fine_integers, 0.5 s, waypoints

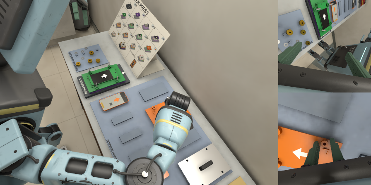R 574 -353 872, 0 0 -100, -93 -38 0, 27. L 485 263 1069, -30 -69 -66, -50 -48 72, 110. Base. Camera 219 -501 1631, 39 39 -83, 81 -58 10
57432,-35336,87214,-26094,17495,10,2705,48535,26280,106942,21633,-7691,-700,11000,0,0,0

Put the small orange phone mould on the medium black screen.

57432,-35336,87214,-26054,17462,19,5,48516,26288,107005,21631,-7691,-699,11000,46,18,7
